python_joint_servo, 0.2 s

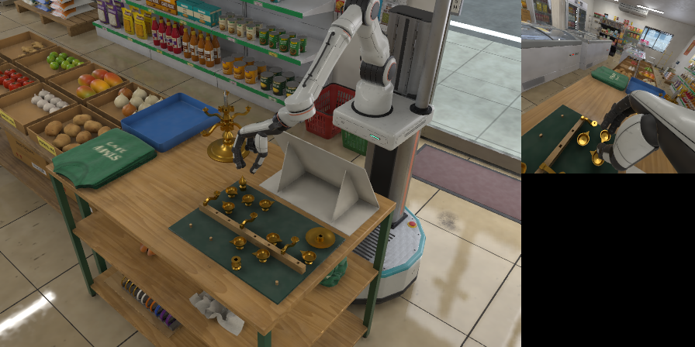R joints -7 28 98 -70 59 114, 729 -53 1015, 30 1 -95, 14 -99 3, 29, tips 21 42 176, 34 91 178, 9 92 178, -14 58 94, -30 56 85. Torso joints 579. Base. Camera 1680 960 2041, -56 -56 -61, -70 71 -1
arm.servo_j([-0.130, 0.489, 1.708, -1.217, 1.032, 1.987])
arm.gripper.move(0.029)
arm.move_thumb(0.021, 0.042, 0.176)
arm.move_index(0.034, 0.091, 0.178)
arm.move_middle(0.009, 0.092, 0.178)
arm.move_ring(-0.014, 0.058, 0.094)
arm.move_little(-0.030, 0.056, 0.085)
torso.move(0.579)
base.move(0.000, 0.000, 0.000)

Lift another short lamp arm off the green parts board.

arm.servo_j([-0.205, 0.633, 1.531, -1.205, 1.163, 1.991])
arm.move_thumb(0.022, 0.041, 0.176)
arm.move_ring(-0.014, 0.057, 0.093)
arm.move_little(-0.030, 0.055, 0.084)
